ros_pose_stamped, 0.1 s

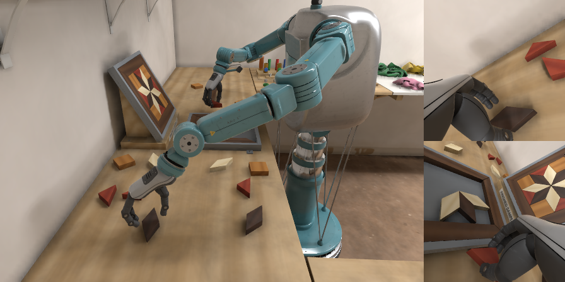R 443 -122 70, -7 -7 -99, 70 71 -10, 29, tips 15 26 124, 21 69 125, 4 71 125. L 570 619 46, 0 0 -100, -90 -43 0, 52, tips 15 -13 125, 21 -80 125, 4 -81 126. Base. Camera 390 1122 519, 5 -88 -47, -100 -5 0
right_pose: {position: {x: 0.4426, y: -0.1225, z: 0.0704}, orientation: {x: -0.378, y: -0.924, z: 0.048, w: 0.019}}
right_gripper: {position: 0.0291}
right_thumb: {thumb_x: 0.0150, thumb_y: 0.0257, thumb_z: 0.1239}
right_index: {index_x: 0.0209, index_y: 0.0688, index_z: 0.1248}
right_middle: {middle_x: 0.0037, middle_y: 0.0707, middle_z: 0.1252}
left_pose: {position: {x: 0.5702, y: 0.6188, z: 0.0457}, orientation: {x: 0.846, y: -0.533, z: -0.001, w: 0.001}}
left_gripper: {position: 0.0519}
left_thumb: {thumb_x: 0.0147, thumb_y: -0.0134, thumb_z: 0.1245}
left_index: {index_x: 0.0207, index_y: -0.0798, index_z: 0.1254}
left_middle: {middle_x: 0.0036, middle_y: -0.0807, middle_z: 0.1257}
base: {forward: 0.0000, left: 0.0000, turn_left: 0.000}

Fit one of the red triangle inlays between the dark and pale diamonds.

right_pose: {position: {x: 0.4279, y: -0.0836, z: 0.0704}, orientation: {x: -0.246, y: -0.968, z: 0.056, w: 0.014}}
right_gripper: {position: 0.0141}
right_thumb: {thumb_x: 0.0160, thumb_y: 0.0366, thumb_z: 0.1211}
right_index: {index_x: 0.0203, index_y: 0.0619, index_z: 0.1231}
right_middle: {middle_x: 0.0038, middle_y: 0.0664, middle_z: 0.1240}
left_pose: {position: {x: 0.5703, y: 0.6189, z: 0.0455}, orientation: {x: 0.846, y: -0.533, z: -0.001, w: 0.001}}
left_gripper: {position: 0.0523}
left_thumb: {thumb_x: 0.0149, thumb_y: -0.0130, thumb_z: 0.1245}
left_index: {index_x: 0.0207, index_y: -0.0800, index_z: 0.1254}
left_middle: {middle_x: 0.0036, middle_y: -0.0808, middle_z: 0.1257}
base: {forward: -0.0002, left: -0.0001, turn_left: 0.000}
